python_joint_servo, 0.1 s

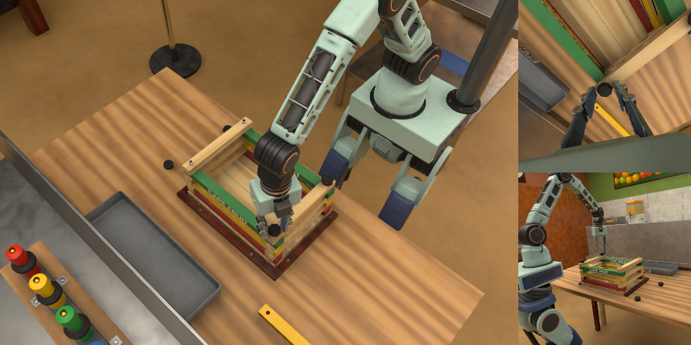R joints 5 31 6 101 -4 48 119, 529 1 181, 0 0 -100, -90 43 0, 41. Torso joints 402. Base. Camera 940 347 1154, -42 -40 -81, -68 73 -1
arm.servo_j([0.088, 0.543, 0.112, 1.758, -0.072, 0.844, 2.071])
arm.gripper.move(0.041)
torso.move(0.402)
base.move(0.000, 0.000, 0.000)

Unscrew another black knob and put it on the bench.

arm.servo_j([0.012, 0.539, 0.015, 1.760, -0.006, 0.840, 2.397])
arm.gripper.move(0.001)
